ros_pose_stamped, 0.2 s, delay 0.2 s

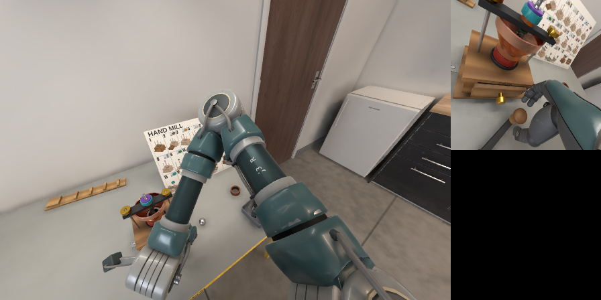R 358 -38 60, 1 1 -100, 83 -56 0, 48, tips 16 16 124, 24 79 125, 6 78 125, -10 41 66, -21 39 59. Base. Camera 125 -50 587, 66 -44 -61, -56 -83 0
pose: {position: {x: 0.3578, y: -0.0380, z: 0.0605}, orientation: {x: -0.883, y: -0.470, z: -0.006, w: 0.001}}
gripper: {position: 0.0477}
thumb: {thumb_x: 0.0157, thumb_y: 0.0157, thumb_z: 0.1242}
index: {index_x: 0.0238, index_y: 0.0786, index_z: 0.1250}
middle: {middle_x: 0.0061, middle_y: 0.0782, middle_z: 0.1253}
ring: {ring_x: -0.0102, ring_y: 0.0405, ring_z: 0.0657}
little: {little_x: -0.0211, little_y: 0.0393, little_z: 0.0593}
base: {forward: 0.0000, left: 0.0000, turn_left: 0.000}

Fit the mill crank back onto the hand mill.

pose: {position: {x: 0.3579, y: -0.0378, z: 0.0471}, orientation: {x: -0.883, y: -0.470, z: -0.006, w: 0.001}}
gripper: {position: 0.0480}
thumb: {thumb_x: 0.0161, thumb_y: 0.0153, thumb_z: 0.1244}
index: {index_x: 0.0238, index_y: 0.0790, index_z: 0.1250}
middle: {middle_x: 0.0060, middle_y: 0.0788, middle_z: 0.1252}
ring: {ring_x: -0.0102, ring_y: 0.0405, ring_z: 0.0655}
little: {little_x: -0.0213, little_y: 0.0390, little_z: 0.0586}
base: {forward: 0.0000, left: -0.0002, turn_left: 0.000}
